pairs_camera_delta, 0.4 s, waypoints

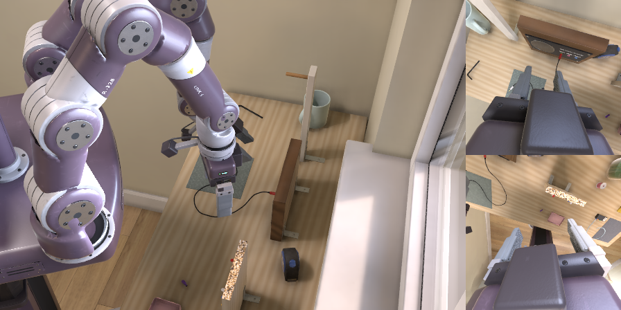R -31 72 1184, -1 68 73, 26 71 -66, 94. L 33 -17 1487, 57 50 65, -10 83 -55, 47. Camera 1283, 0 -68 -73

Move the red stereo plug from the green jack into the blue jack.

R: position x=+0 y=+0 z=+0 | L: position x=+18 y=+58 z=+17 rotation rx=-10.1 ry=+9.5 rz=+4.2 grip=-3
